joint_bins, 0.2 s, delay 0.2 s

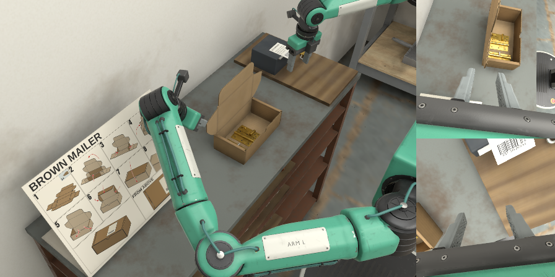R joints 122 43 -115 103 109 -82 70, 582 -229 948, 6 -1 -100, -27 -96 0, 64. L joints 85 50 -61 84 118 -90 -50, 641 249 1018, -1 -66 -75, -100 -1 1, 35. Torso joints 479. Base. Camera 84 925 1891, 41 -54 -74, -79 -61 0

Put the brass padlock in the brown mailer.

132 137 118 111 130 124 156 149 129 128 128 128 128 127 128 81 126 128 128 128
